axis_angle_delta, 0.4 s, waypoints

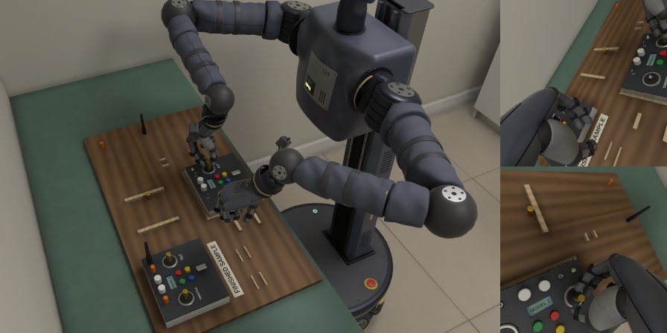R 423 -54 72, -17 27 -95, 52 -80 -32, 17, tips 15 31 124, 24 63 125, 7 63 125, -10 40 66, -22 39 60. L 456 214 138, 0 0 -100, -80 59 0, 23, tips 15 -28 125, 23 -66 126, 7 -66 125, -10 -40 66, -22 -39 60. Base. Camera 764 894 1018, -32 -64 -69, -90 44 1

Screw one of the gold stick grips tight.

right position: 0.0 -0.1 0.1; rotation: -0.01 -0.01 1.00 51.4; gripper: 1.8; thumb: 0.0 -0.1 0.0; index: 0.0 0.0 0.0; middle: 0.0 0.0 0.0; ring: 0.0 0.0 0.0; little: 0.0 0.0 0.0
left position: 0.0 0.0 0.1; gripper: 2.3; thumb: 0.0 0.0 0.0; index: 0.0 -0.1 0.0; middle: 0.0 -0.1 0.0; ring: 0.0 0.0 -0.1; little: 0.0 0.0 0.0
base: 0.0 0.0 0.0
